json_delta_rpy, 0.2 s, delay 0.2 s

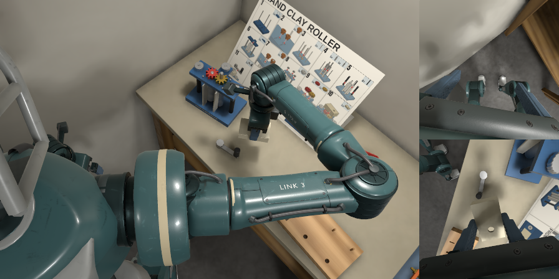R 329 -437 153, 0 -1 -100, 97 -25 0, 49. L 295 62 21, 17 -3 -98, -21 -98 -1, 110. Base. Camera -110 -255 981, 44 -6 -89, -8 -100 3

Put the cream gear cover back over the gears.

{"right": {"position": {"x": 34.7, "y": 17.2, "z": 27.2}, "rotation": {"roll": 0.2, "pitch": 0.0, "yaw": -5.4}, "grip": 0.42}}
